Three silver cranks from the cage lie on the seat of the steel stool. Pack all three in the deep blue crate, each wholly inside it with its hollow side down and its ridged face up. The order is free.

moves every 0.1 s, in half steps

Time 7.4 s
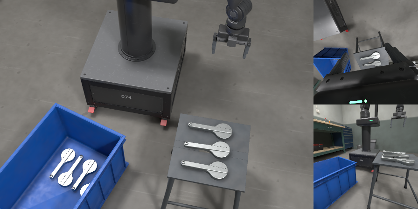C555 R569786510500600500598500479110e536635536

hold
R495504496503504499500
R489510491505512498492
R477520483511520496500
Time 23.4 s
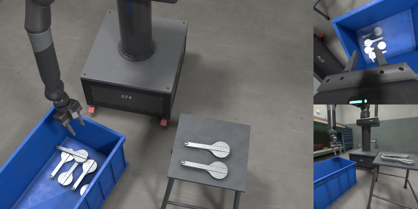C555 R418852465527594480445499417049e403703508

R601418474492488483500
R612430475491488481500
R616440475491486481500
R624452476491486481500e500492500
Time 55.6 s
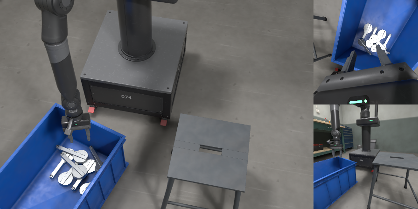C555 R418858456503597478401500486060e416705499

R496460498
R501480498
hold
R500500500
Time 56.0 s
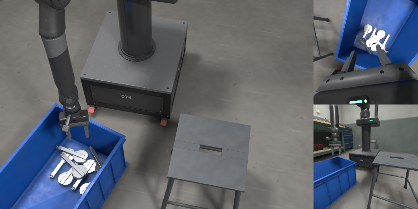C555 R417853455503597478401500486060e416699499

hold
hold
hold
hold
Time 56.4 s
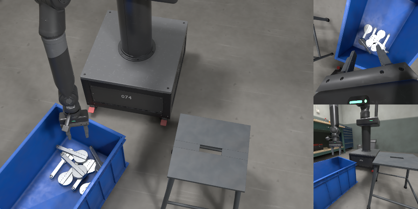C555 R417853455504597478401500486060e416699499

hold
hold
hold
hold
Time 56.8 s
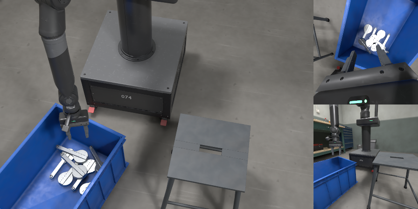C555 R417853455504597478401500486060e416699499

done
